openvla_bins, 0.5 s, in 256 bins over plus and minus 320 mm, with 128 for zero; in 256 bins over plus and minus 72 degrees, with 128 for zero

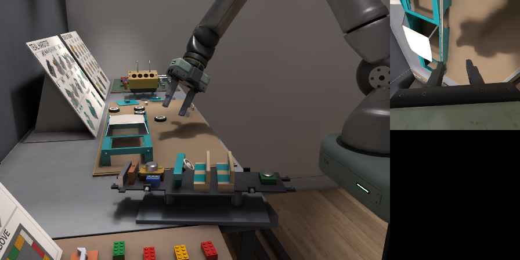R -55 -61 963, -39 91 -17, 77 42 49, 44. Base. Camera 323, 0 -95 -30

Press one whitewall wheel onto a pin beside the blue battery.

114 122 172 80 192 121 101 128 128 128
